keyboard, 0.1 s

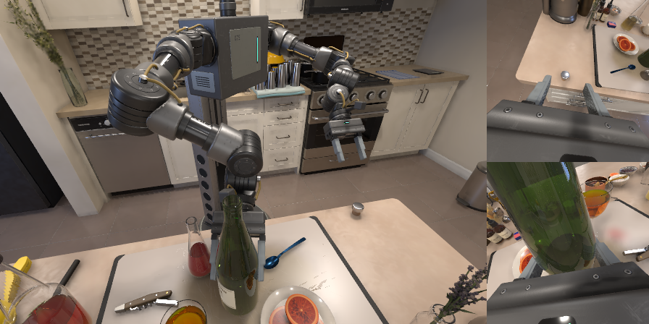R -26 421 245, -4 47 -88, -100 0 5, 81. L 326 377 591, 12 64 -76, -99 0 -16, 62. Camera 535, -2 55 84, 100 3 0

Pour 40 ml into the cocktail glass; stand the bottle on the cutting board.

R> f3 x10
